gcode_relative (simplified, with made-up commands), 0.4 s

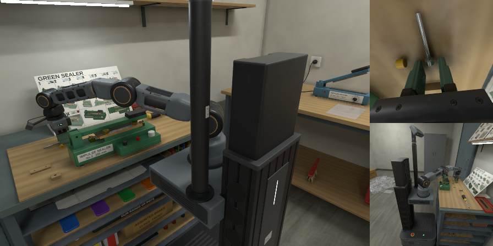R 564 375 26, -1 -6 -100, 100 -4 -1, 26. Base. Camera -452 576 467, 68 -62 -39, -68 -74 -2

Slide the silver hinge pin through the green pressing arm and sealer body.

G91 G1 X0.1 Y0.1 Z-2.0 A0.0 B0.0 C0.0 S5.7
